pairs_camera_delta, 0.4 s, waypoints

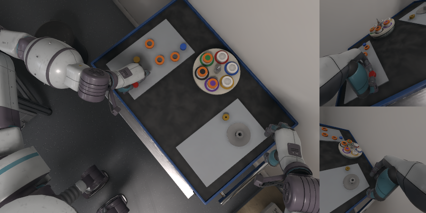R 347 122 878, 0 16 99, 27 -95 15, 46, tips 21 25 153, 34 92 155, 9 91 155. L -94 -88 1062, 1 16 99, -77 64 -10, 7, tips 24 -37 132, 27 -76 134, 9 -54 89. Base. Camera 1042, 0 -17 -99

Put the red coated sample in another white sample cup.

R: position x=+0 y=+0 z=-1 rotation rx=-0.4 ry=+0.0 rz=-0.4 grip=+1 thumb thumb_x=+0 thumb_y=+0 thumb_z=+0 index index_x=+0 index_y=+0 index_z=+0 middle middle_x=+0 middle_y=+0 middle_z=+0 | L: position x=+1 y=-2 z=-13 rotation rx=-0.4 ry=+0.0 rz=+0.2 grip=-7 thumb thumb_x=+2 thumb_y=-13 thumb_z=-4 index index_x=+2 index_y=+14 index_z=-5 middle middle_x=+0 middle_y=+0 middle_z=-7 | base forward=+0 left=+0 turn_left=+0.0
